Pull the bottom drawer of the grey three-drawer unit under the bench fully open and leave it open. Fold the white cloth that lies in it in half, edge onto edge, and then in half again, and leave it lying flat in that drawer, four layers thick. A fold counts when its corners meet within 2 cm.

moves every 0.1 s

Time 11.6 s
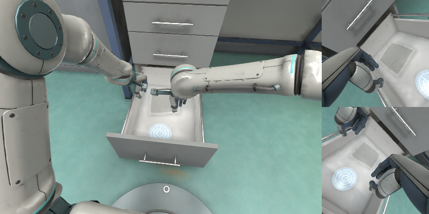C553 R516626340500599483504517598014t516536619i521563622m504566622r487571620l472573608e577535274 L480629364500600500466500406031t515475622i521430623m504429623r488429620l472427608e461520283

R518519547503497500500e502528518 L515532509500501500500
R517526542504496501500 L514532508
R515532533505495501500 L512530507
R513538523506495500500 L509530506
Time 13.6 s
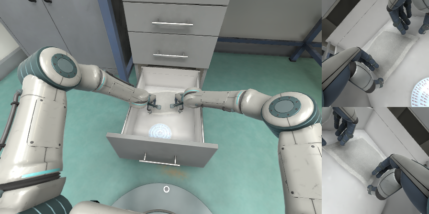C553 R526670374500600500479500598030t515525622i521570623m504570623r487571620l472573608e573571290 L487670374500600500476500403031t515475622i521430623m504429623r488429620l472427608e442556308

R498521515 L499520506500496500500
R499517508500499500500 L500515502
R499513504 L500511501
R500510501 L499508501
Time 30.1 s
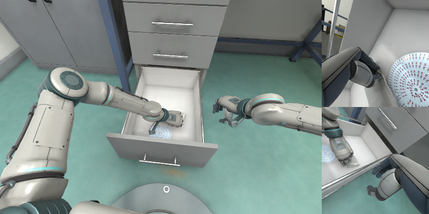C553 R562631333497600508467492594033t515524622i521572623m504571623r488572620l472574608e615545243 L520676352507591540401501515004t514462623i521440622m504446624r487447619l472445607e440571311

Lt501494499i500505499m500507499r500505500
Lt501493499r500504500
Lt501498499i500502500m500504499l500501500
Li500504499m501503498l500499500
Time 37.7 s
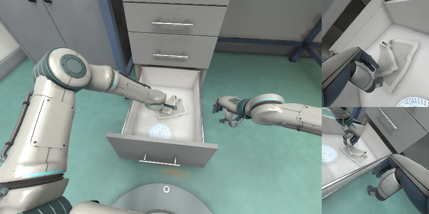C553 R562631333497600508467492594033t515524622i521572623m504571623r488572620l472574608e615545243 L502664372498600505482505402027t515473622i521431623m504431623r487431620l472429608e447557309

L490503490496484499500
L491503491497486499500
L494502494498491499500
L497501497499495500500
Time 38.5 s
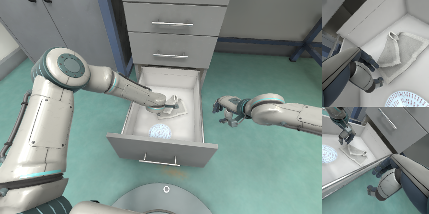C553 R562631333497600508467492594033t515524622i521572623m504571623r488572620l472574608e615545243 L498665367500600500507500400027t515473622i521431623m504431623r487431620l472429608e447557309

R496501502t500505499i500498500m500498499 L501504500
R491501505499501500500t500503500i500497500m500497500 L501509500
R483501511498502499500t500504500i500498500m500498500 L502516499500501500500
R475501515498503499500t500498500i500501500m500501500 L502520498500502500500
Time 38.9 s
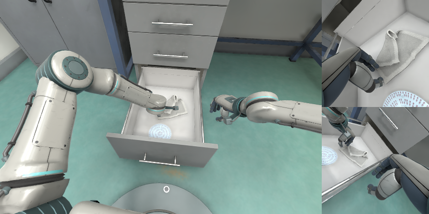C553 R559632335497600507468493595028t515527621i521569623m504569623r488569620l472571608e612543248 L498668367500600500507500400027t515473622i521431623m504431623r487431620l472429608e448559310

R468501520497503499500t500504499i500497499m500499499e476493534 L502520499
R464502522497503499500t500499500i500499500m500499500 L501515501
R461505524497503499500m500499500 L500511503
R465509525498504500500 L500507503
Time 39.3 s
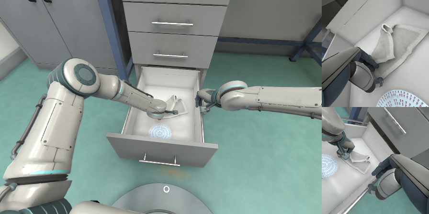C553 R543633345500600502473498596026t515527621i521568623m504568623r488569620l472570608e599540264 L498676367500600500505500400027t515473622i521431623m504432623r487431620l472429608e450565311

R472517526498503500500
R478525527499503500500 L500503500
R485530526e479523527 L497503500499503500500
R490533524501502500500e484527523 L494503500499507500500m500498501
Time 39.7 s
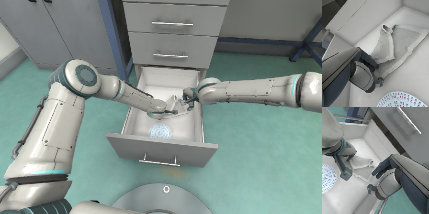C553 R533643356500600499477501597027t515526621i521568623m504568623r488569620l472570608e586547278 L498676368500600500504500400027t515474622i521432623m504433622r487431620l472429608e450565311

R493536520501503500500e485529521 L490503500500511500500
R495536516 L487502500500514500500t499500500
R498535511501502500500 L487502500499515499500m500497501
R499532507500502500500 L487503500499515499500
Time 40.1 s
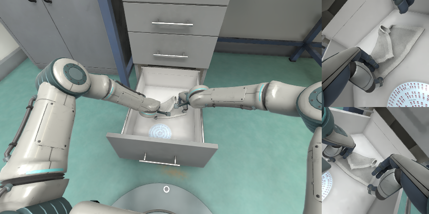C553 R530658363500600500481500598027t515526621i521568623m504568623r488569620l472570608e580558285 L494676368500600500485500401027t515473622i521432623m504432623r487431620l472429608e443564310

R500523504500502500500 L489502500500512500500
R500515503 L491502500500509500500m500498501
L494502499499505500500
R500502500 Lt499501501i499500501
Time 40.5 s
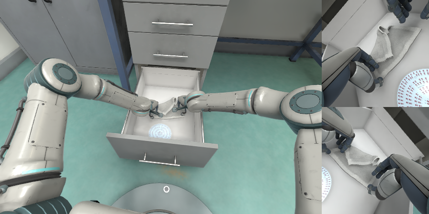C553 R529665364500600500482500598027t515526621i521568623m504568623r488569620l472570608e578563287 L491676369500600500472501404027t515473622i521431623m504431623r487431620l472429608e438564309

L499503499
Lm500499500
hold
hold
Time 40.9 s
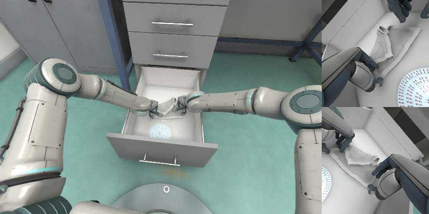C553 R529665364500600500482500598027t515526621i521568623m504568623r488569620l472570608e578563287 L490676369500600500471500404027t515473622i520432623m504431623r487431620l472429608e438564309

R501504503500501499500 Lt500501500
R502510506500503499500 Li501499499
R504518509500505499500 Li501499499
R506523511500506498500 Li501499499
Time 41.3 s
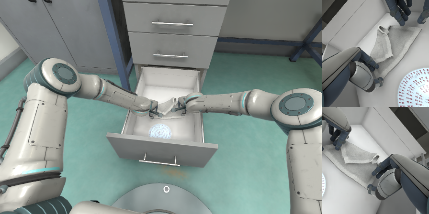C553 R530669367501600500487500599027t515526621i521568623m504568623r488569620l472570608e575567289 L490676369500600500471500404027t515473622i521432623m504431623r487431620l472429608e438564310

R504522508501505498500 Lt500501500m500500501
R502519504 Lt500501499i500499498
R501514502
R501510501 Lm499499500
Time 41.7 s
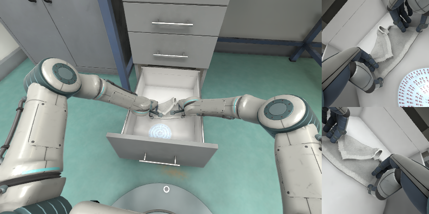C553 R532678369503600501491500600027t515526621i521568623m504568623r488569620l472570608e572573290 L490676369500600500471500404028t515474621i521431622m504431623r487431620l472429608e438564310

R500506500 Lt500497500i500497501m500501500r500503500l500503500
Rr500497500l500497500 Lt501492498i500500501m500503499
Rt500506499i500498500m500499500r500495500l500495500 Lt501487497i500503500m500504499
Rt501511498i500495499m500498500 Lt501490497
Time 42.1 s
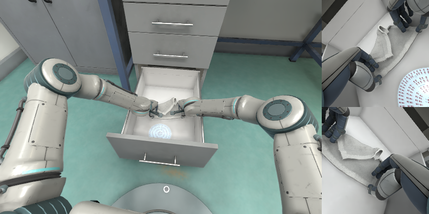C553 R532678369503600501491500600024t515528621i521567623m504567622r488565620l472567608e572574290 L490676369500600500471500404017t516465619i521431622m504434622r487434620l472432608e438564310

Rt501513497i500494499 L500502499i500503500m500502500r500501500l500501500
R500503499499500500500i500494499m500497500r500498500l501498500 Lt500497499i500503500m500502500r500502500l500502500
Rt501506498i500495499m500497499r500497500l501498500 L500502499t500497500m500502500
Rt500504499i500496499m500497499l500497500 Lt500497500i500503500m500502500r500502500l500502500
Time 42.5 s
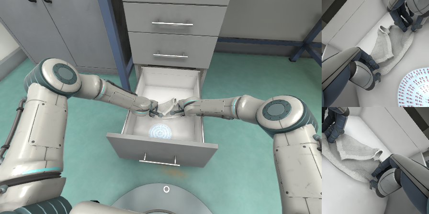C553 R532678369503600500491500600009t516539618i521561622m504564622r488562620l473564608e572574290 L490676369500600500471500404010t516460618i521434622m504437622r487436620l472434608e438564310

Rr500497500 Lt500497500i500503500m500502500r500502500l500502500
Ri500497500m500498500l500498500 Lt500497500m500503500r500502500l500502500
Rt500502500i500497500 Lt500497499i500503499r500503500l500502500
Rr500499500l500499500 L500503499t500497499i500503499m500503499l500502500
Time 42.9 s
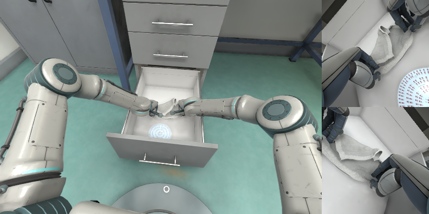C553 R532678369503600500491500600006t516540618i521560622m504562621r488560620l472562608e572574290 L490676369500600500471500404005t516457618i521437622m504439622r487438620l472436608e438564310

Rt500503499i500496499m500498500r500498500l500498500 Lt500497499r500502500l500502500
Rt500504499m500497500l500498500 L500502499m500502500
Ri500496499l500498500
Ri500496499r500499500 Li500502500
Ri500495499m500498500r500499500l500499500 Lr500501500l500501500
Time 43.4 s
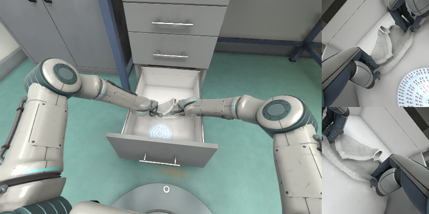C553 R532678369503600500491500600003t517542618i521559622m504561622r488558620l472560608e572574291 L490676369500600500471500404003t516457618i521438622m504441622r487440620l472438608e438564310

Rt500504499m500497500l500499500 Lt500497499i500503500m500502500
Rr500499500l500499500
Rt500506498i500494498m500496499r500497500l500497500 Lr500501500l500501500
Lt500496499m500503500
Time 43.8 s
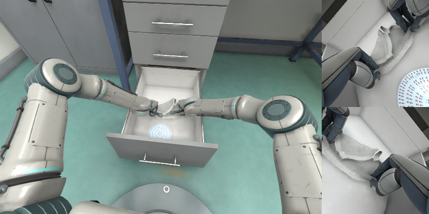C553 R532678369503600500491500600002t517542619i521558622m504559622r488556620l472558608e572574291 L490676369500600500471500404002t516457618i521439622m504441622r487441620l472439608e438564310

Li500503499r500501500l501501500
R500502498 L500501499r500501500l501501500
R500497498 L500497499t500495498i500504499m500503499r500501500l500502500
R500490499e505493498 L499491499r500501500
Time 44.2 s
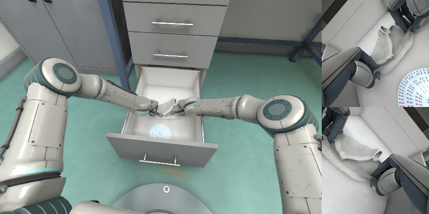C553 R532677369503600500491500600001t517543619i521559622m504558622r488554620l472556607e572573290 L490676368500600500471500404002t516457619i521439622m504442623r487442620l473441608e438563309

R500479499e508485496 L500480499
R500469498e509478495 L500470499
R499463495 L499464497500501500500
R498462490500501501500 L498462495e495468487
